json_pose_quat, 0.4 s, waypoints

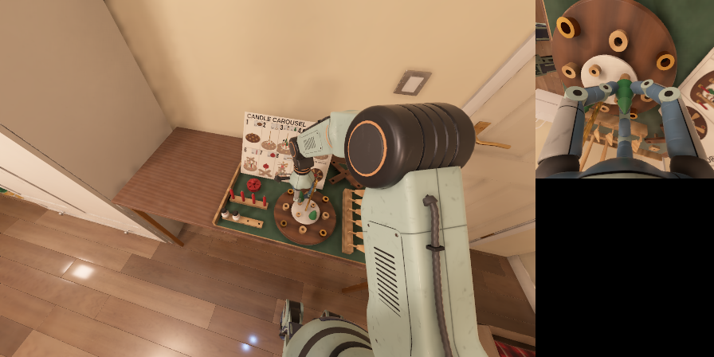R 447 189 100, -12 -13 -98, 97 -25 -8, 20, tips 0 -19 145, 16 9 146, -15 9 146. Base. Camera 43 228 743, 57 15 -81, 25 -97 0
{"arm": {"position": [0.447, 0.189, 0.100], "rotation": [0.016, 0.784, 0.614, -0.087], "gripper": 0.020, "thumb": [0.000, -0.019, 0.145], "index": [0.016, 0.009, 0.146], "middle": [-0.015, 0.009, 0.146]}, "base": [0.000, 0.000, 0.000]}

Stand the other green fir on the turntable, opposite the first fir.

{"arm": {"position": [0.446, 0.189, 0.094], "gripper": 0.006, "thumb": [0.000, -0.013, 0.143], "index": [0.007, 0.004, 0.142], "middle": [-0.007, 0.004, 0.142]}}
